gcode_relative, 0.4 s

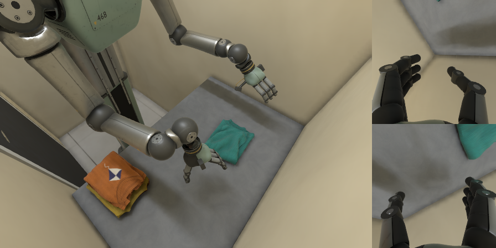R 563 -175 141, 33 1 -94, 57 79 21, 126, tips 0 -73 145, 23 71 147, 0 70 147, -23 71 147. L 646 273 186, 71 6 -70, -56 66 -51, 56, tips 0 38 145, 23 -36 147, 0 -36 146, -23 -36 146. Base. Camera 632 -407 785, -30 49 -82, 86 51 -2

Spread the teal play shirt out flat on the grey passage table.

T1 G91 G1 X1.6 Y28.4 Z-6.0 A0.0 B1.3 C5.9 S96.7
T1 M100 (thumb) 0.0 10.5 0.5
T1 M100 (index) 0.0 -13.3 0.4
T1 M100 (middle) 0.0 -13.7 0.3
T1 M100 (ring) 0.0 -14.7 0.4
T2 G91 G1 X0.2 Y0.7 Z-0.3 A0.0 B0.0 C0.0 S55.9
